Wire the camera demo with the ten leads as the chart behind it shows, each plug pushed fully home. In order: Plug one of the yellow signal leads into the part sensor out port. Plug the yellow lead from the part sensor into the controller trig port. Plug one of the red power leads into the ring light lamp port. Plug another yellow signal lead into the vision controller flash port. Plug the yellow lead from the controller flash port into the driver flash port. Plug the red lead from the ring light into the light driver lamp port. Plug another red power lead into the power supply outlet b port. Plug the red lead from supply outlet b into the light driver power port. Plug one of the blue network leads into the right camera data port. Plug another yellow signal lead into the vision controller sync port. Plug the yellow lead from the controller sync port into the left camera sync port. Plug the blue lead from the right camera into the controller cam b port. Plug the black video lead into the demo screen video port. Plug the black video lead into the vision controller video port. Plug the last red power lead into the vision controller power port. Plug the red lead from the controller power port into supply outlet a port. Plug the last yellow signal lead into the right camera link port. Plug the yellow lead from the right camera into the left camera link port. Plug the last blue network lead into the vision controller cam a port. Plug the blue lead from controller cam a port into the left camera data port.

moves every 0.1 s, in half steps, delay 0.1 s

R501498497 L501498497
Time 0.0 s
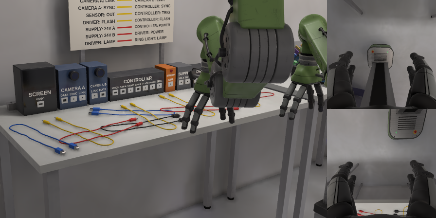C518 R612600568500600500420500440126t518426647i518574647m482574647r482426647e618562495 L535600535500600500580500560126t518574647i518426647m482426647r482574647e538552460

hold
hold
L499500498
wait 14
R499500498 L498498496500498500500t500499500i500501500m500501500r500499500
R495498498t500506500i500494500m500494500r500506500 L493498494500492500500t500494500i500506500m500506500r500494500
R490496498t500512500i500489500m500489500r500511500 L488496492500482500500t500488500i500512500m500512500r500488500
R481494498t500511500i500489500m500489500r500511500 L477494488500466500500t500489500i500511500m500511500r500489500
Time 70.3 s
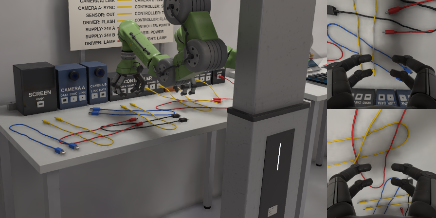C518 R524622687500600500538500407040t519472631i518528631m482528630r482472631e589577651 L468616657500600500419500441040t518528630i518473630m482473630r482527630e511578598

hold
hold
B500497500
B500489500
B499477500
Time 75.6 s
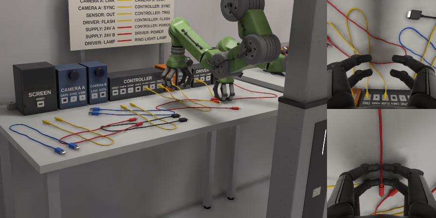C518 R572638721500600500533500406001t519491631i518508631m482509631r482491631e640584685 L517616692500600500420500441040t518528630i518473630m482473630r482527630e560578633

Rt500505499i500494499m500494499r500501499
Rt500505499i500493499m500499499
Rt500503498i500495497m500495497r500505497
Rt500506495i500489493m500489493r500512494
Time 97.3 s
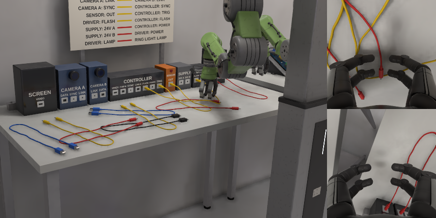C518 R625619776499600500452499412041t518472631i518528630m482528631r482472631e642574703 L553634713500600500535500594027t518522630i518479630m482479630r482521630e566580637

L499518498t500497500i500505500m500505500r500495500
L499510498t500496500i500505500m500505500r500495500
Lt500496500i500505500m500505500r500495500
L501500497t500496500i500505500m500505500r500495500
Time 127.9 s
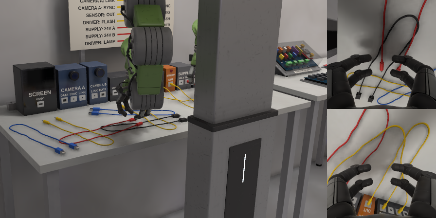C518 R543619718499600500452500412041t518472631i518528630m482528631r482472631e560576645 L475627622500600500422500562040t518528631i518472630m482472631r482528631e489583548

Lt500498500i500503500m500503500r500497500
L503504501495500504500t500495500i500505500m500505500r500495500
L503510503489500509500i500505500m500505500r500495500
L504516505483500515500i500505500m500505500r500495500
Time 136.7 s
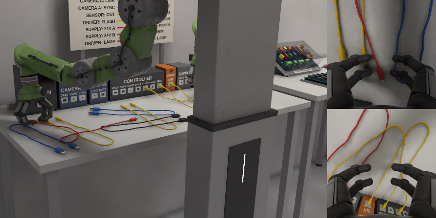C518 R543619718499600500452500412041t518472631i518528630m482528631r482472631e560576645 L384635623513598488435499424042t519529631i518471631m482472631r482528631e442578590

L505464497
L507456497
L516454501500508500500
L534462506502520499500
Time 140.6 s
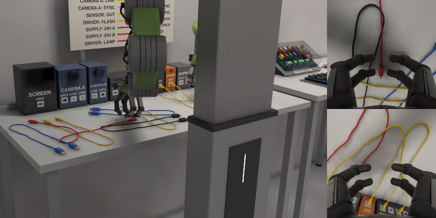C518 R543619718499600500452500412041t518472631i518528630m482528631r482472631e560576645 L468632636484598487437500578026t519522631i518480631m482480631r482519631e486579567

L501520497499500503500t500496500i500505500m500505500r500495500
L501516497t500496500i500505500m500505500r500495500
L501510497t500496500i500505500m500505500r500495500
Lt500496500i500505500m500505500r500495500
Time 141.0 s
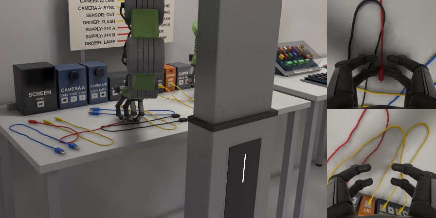C518 R543619718499600500452500412041t518472631i518528630m482528631r482472631e560576645 L468636636482597485437500578016t519517631i518486631m482486631r482514631e486581569

Lt500496500i500506500m500501500r500499500
Lt500495499i500506499m500500499r500500499
Lt500495499i500506499m500500499r500500499
Lt500495500
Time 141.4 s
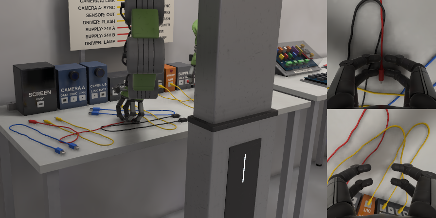C518 R543619718499600500452500412041t518472631i518528630m482528631r482472631e560576645 L468637636482597485438500578003t519512631i518492631m482487631r482513631e486581569

Lt500496500i500503500
Lt500496500
Lt500496500
Lt500499498i500503498m500503498r500496498
Lm500504498
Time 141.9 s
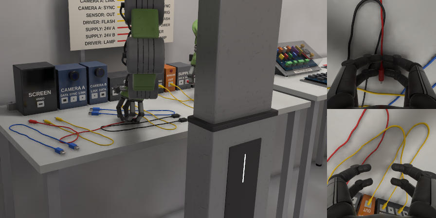C518 R543619718499600500452500412041t518472631i518528630m482528631r482472631e560576645 L468637636482597485438500578000t519507631i518494631m482487631r482513631e486581568

Lt500499498i500505498m500505499r500495499
L500498500t500498499i500504498m500504499r500496499
L500492500
L499484498
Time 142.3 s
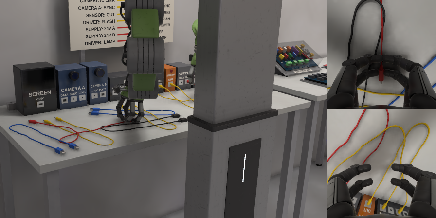C518 R543619718499600500452500412041t518472631i518528630m482528631r482472631e560576645 L468636636482597485438500578000t519508630i518496631m482488631r482512631e486581569

L501470497m500504498
L499456498
L501458497
L499468498e501492506
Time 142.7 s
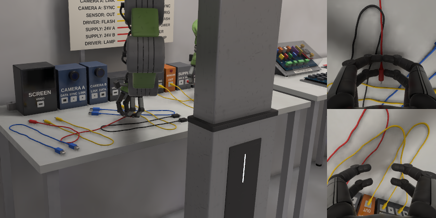C518 R543619718499600500452500412041t518472631i518528630m482528631r482472631e560576645 L468630636482597486438500578000t519508631i518496630m482488631r482512631e486578569

L499484498
hold
L501498497t500498499
Li500503498
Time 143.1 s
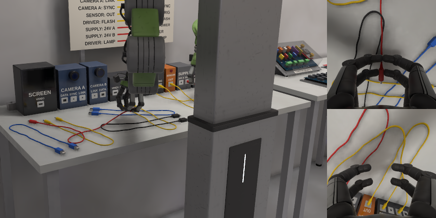C518 R543619718499600500452500412041t518472631i518528630m482528631r482472631e560576645 L468626636482597485438500578000t519508631i518496630m482488631r482512631e486577569

hold
Lt500499499
Li500502498
hold
L502498495500504500500
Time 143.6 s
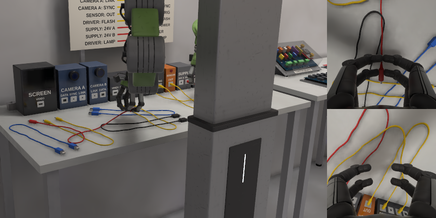C518 R543619718499600500452500412041t518472631i518528630m482528631r482472631e560576645 L468626636482597485438500578000t519508631i518496630m482488631r482512631e486577569

L507496486500516500500
L512494474502534499500e503508463
L520494458503552497500
L522498452502558495500
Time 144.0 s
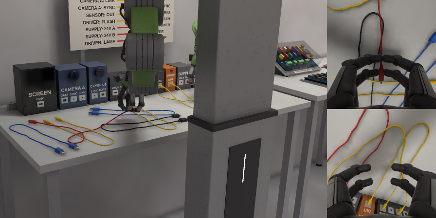C518 R543619718499600500452500412041t518472631i518528630m482528631r482472631e560576645 L469625634481597488448500586000t519508630i518495630m482488631r482512631e486577565

L521508460500552496500
L515524471499536498500
L507538486499518498500
L502542495
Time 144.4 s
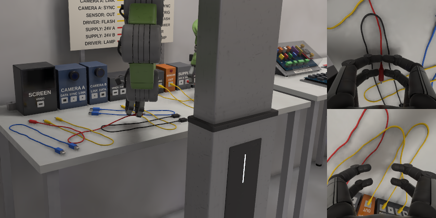C518 R543619717499600500452500412041t518472631i518528630m482528631r482472631e560576645 L474628626480598497483500599000t519508630i518495630m482488631r482512631e486579552

L501536497
L502526499
L501516497
hold
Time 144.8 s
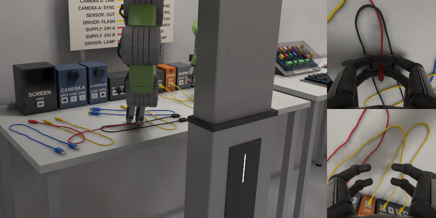C518 R543619718499600500452500412041t518472631i518528630m482528631r482472631e560576645 L474635625481598497486501599000t519508630i518495630m482488631r482512631e486582551

L499500498
Lt500495497i500507496m500509496r500492496
Lt500492495i500513492m500514492r500486492
L501500497t500490493i500515490m500516490r500484490
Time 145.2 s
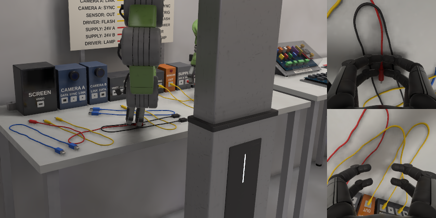C518 R543619718499600500452500412041t518472631i518528630m482528631r482472631e560576645 L474636625481598497485500599000t519508630i518496630m482489630r482512631e486583551

Lt500491494i500514491m500515491
Lt500490495i500514491
Lr500485491
Lt500493495i500511492m500512492r500487492
Lt500504499i500497498m500501497r500499497
Lt500516502i500482501m500488500r500512500
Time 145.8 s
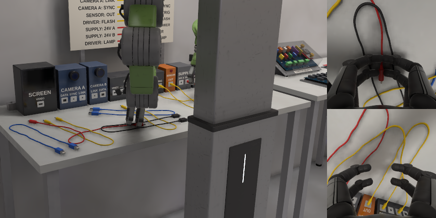C518 R543619718499600500452500412041t518472631i518528630m482528631r482472631e560576645 L474636625481598497485500599000t519507630i518496630m482489630r482512630e486583550

Lt500520502i500476502m500484501r500516501
Lt500516501i500480502m500484501r500516501
Lm500492500r500508500
Lm500497500r500503500
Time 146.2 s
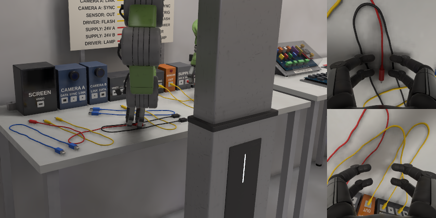C518 R543619718499600500452500412041t518472631i518528630m482528631r482472631e560576645 L474636625481598497485500599034t519526631i518476631m482475631r482525631e486583550

hold
hold
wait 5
L499496498
L499490498
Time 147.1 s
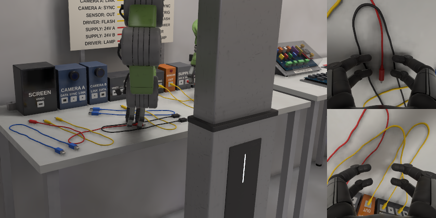C518 R543619718499600500452500412041t518472631i518528630m482528631r482472631e560576645 L474636625481598497485500599040t519528631i518472631m482472630r482528630e486583550

L499484498
L499476498
Re500498500 L497466499e500500504
L497456499
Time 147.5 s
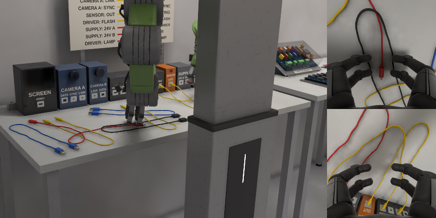C518 R543619718499600500452500412041t518472631i518528630m482528631r482472631e560576645 L473632625481598497485500599040t519528631i518472631m482472630r482528631e486581550

L495456498500492500500
L491462500500480500500
L485474507501462497500
L480486509500444496500
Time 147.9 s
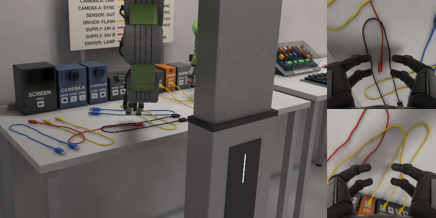C518 R543619718499600500452500412041t518472631i518528630m482528631r482472631e560576645 L472624625482598496475500597040t519528631i518472631m482472630r482528631e487579552

L477494513500432496500
L477500513503428497500
L477500513504426498500
L480500514504426498500
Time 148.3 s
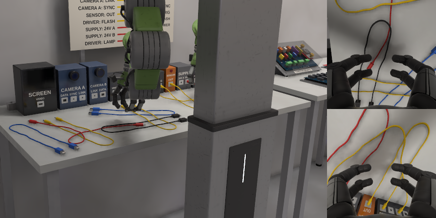C518 R543619718499600500452500412041t518472631i518528630m482528631r482472631e560576645 L467623628489599489430500572040t519528631i518472631m482472630r482528631e487579560

L481500515505426497500e494496529
L482500517505426497500e494492525
L482498519505428497500e491496524
L482498519504428500500e491500524
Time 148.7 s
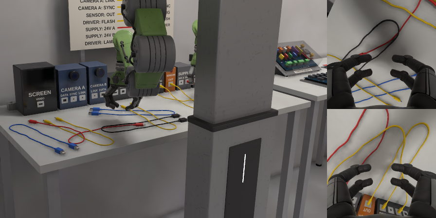C518 R543619718499600500452500412041t518472631i518528630m482528631r482472631e560576645 L463623632498599488403500523040t519528631i518472631m482472630r482528631e485579567

L481498522505426502500e492502521
L482500524505426502500e491500519
L482500524505426502500e491500519
L481498526505426502500e491502519
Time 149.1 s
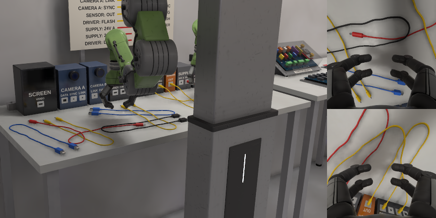C518 R543619718499600500452500412041t518472631i518528630m482528631r482472631e560576645 L459623638503600492405500467040t519528631i518472631m482472630r482528631e483578572

L479500527506426504500e491502519
L480500529506426504500
L478498530504426505500
L477498532504426505500e487510528
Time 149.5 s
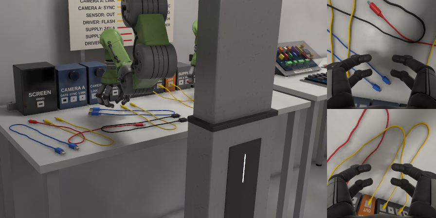C518 R543619718499600500452500412041t518472631i518528630m482528631r482472631e560576645 L455623644503600497438500422040t519528631i518472631m482472630r482528631e481579576

L477500532504428505500
L475502531503432505500
L472506530502444504500
L471510529502460504500
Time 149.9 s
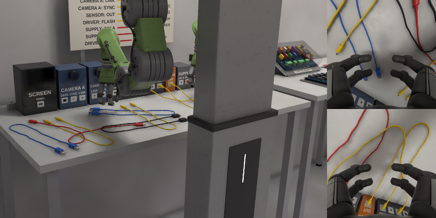C518 R543619718499600500452500412041t518472631i518528630m482528631r482472631e560576645 L449624652501600499485499401040t519528631i518472631m482472630r482528631e478582583

L473512523501478502500
L480512514503492501500
L489508505
hold
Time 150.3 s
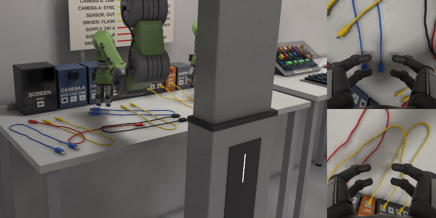C518 R543619718499600500452500412041t518472631i518528630m482528631r482472631e560576645 L444627657500600500500500400040t519528631i518472631m482472630r482528631e475584589

hold
hold
hold
L500506500t500492500i500505500m500505500r500495500
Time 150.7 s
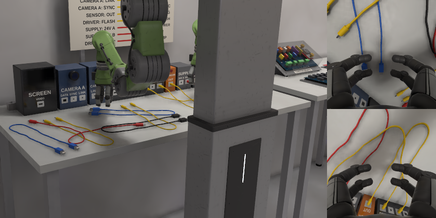C518 R543619718499600500452500412041t518472631i518528630m482528631r482472631e560576645 L444627657500600500500500400040t519528631i518472631m482472630r482528631e475585589

L499514498
L499522498500498500500i500505500m500505500r500495500
L499528498500496500500i500505500m500505500r500495500
L501530497i500505500m500505500r500495500
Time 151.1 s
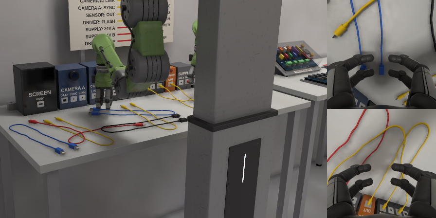C518 R543619718499600500452500412041t518472631i518528630m482528631r482472631e560576645 L443631657500600500501500400028t519521631i518477631m482477630r482523630e475586589

L501528497t500499500i500505500m500505500r500495500
L501524497500500500500t500498500i500505500m500505500r500495500
L499520498t500497500i500505500m500505500r500495500
L500512500t500496500i500505500m500505500r500495500
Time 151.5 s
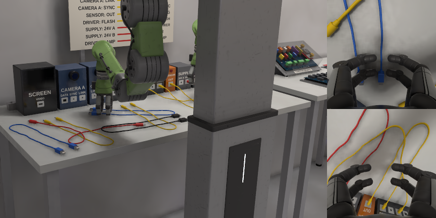C518 R543619718499600500452500412041t518472631i518528630m482528631r482472631e560576645 L443637657500600500501500400020t519519631i518483631m482483630r482517630e475589588

L501506497t500496500i500505500m500505500r500495500
Lt500496500i500505500m500505500r500495500
Lt500496500i500505500m500505500r500495500
Lt500496500i500505500m500505500r500495500
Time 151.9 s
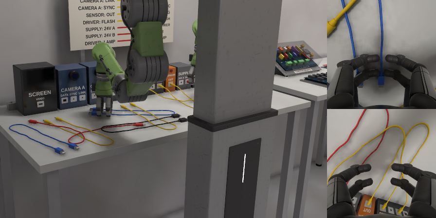C518 R543619718499600500452500412041t518472631i518528630m482528631r482472631e560576645 L443638657500600500501500400009t519514631i518489631m482489630r482511631e475590588

Lt500496500i500505500m500505500r500495500
Lt500496500i500505500m500499500r500500499
Lt500495500i500505500
Lt500495499i500506499m500499499r500500499
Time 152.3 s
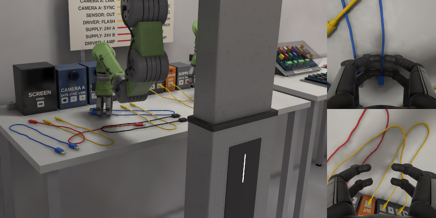C518 R543619718499600500452500412041t518472631i518528630m482528631r482472631e560576645 L443638657500600500501500400000t519510631i518493631m482490631r482510631e475590588

Lt500495499i500504499
Lt500496497i500507496m500507497r500494498
L499502498t500492494i500513491m500513493r500488494
L499496498t500489491i500518487m500517490r500484490
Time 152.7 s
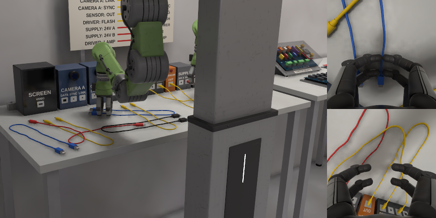C518 R543619718499600500452500412041t518472631i518528630m482528631r482472631e560576645 L443638657500600500501500400000t519509632i518494632m482491630r482509630e475590588

L499488498t500489492i500517488
L501470497m500515491
L501456497r500486491
L501456497
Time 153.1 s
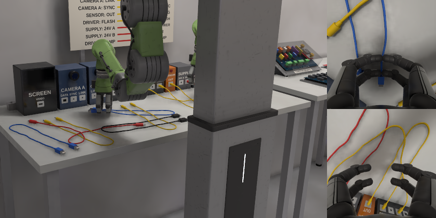C518 R543619718499600500452500412041t518472631i518528630m482528631r482472631e560576645 L443633657500600500501500400000t519508631i518495631m482492630r482508630e475589588

L501466497
L500480500
L500492500
hold
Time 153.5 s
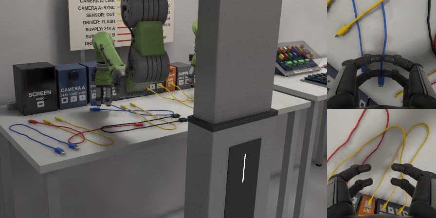C518 R543619718499600500452500412041t518472631i518528630m482528631r482472631e560576645 L443628657500600500501500400000t519508631i518495631m482492630r482508630e475585589

hold
L504494505500508500500
L507488515500518500500
L513482527500534500500
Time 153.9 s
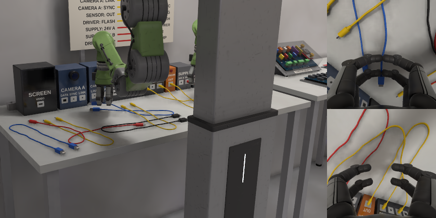C518 R543619718499600500452500412041t518472631i518528630m482528631r482472631e560576645 L444627658500600500497500400000t519508631i518495631m482492630r482508630e475585590

L518480538500550500500e496472530
L519486546500564500500e497472537
Re500500500 L518494549502572499500e498476538
L516502550502572499500
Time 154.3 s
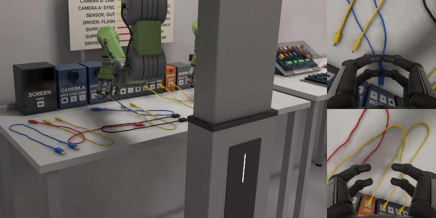C518 R543619718499600500452500412041t518472631i518528630m482528631r482472631e560575645 L447624667500600499457499410000t519508631i518495631m482492630r482508630e474580596

L514506549503568501500
L505514544503554503500
L496518539503538503500
L490518531505520502500
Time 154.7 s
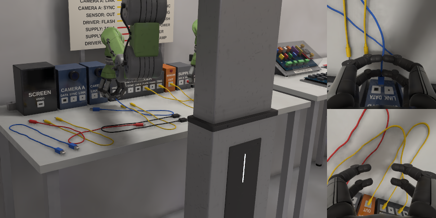C518 R543619718499600500452500412041t518472631i518528630m482528631r482472631e560576645 L449626678499600500422499438000t519508631i518495631m482492630r482508630e473576605

L486516522505506502500
L488510512
L494504505
L496500500503500501500
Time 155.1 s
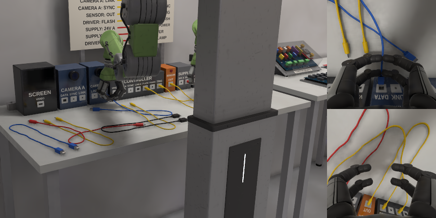C518 R543619718499600500452500412041t518472631i518528630m482528631r482472631e560576645 L447629683498600502418499442000t519508631i518494631m482492630r482508630e472576609

hold
hold
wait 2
L500500500
L498498501
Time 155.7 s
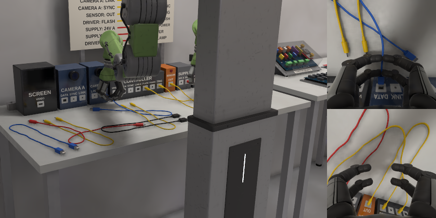C518 R543619718499600500452500412041t518472631i518528630m482528631r482472631e560576645 L447629683498600503418500442000t519509631i518494631m482492630r482508630e472577609

L496498502
L495498503502498499500
L494500505
L494500507503500501500
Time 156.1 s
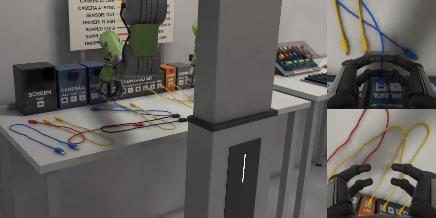C518 R543619718499600500452500412041t518472631i518528630m482528631r482472631e560576645 L446629684498600503419500442000t519509631i518494631m482492630r482508630e471576609

L493498508
L491498509503500503500
L492498510
L492496510
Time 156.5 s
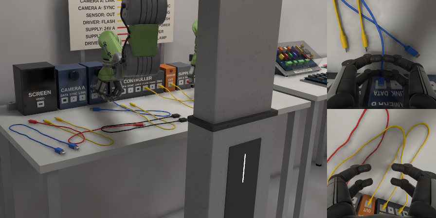C518 R543619718499600500452500412041t518472631i518528630m482528631r482472631e560576645 L445630686497600505419500442000t519509631i518494631m482492630r482508630e471576611

L490492511
L488492512
L488494512
hold
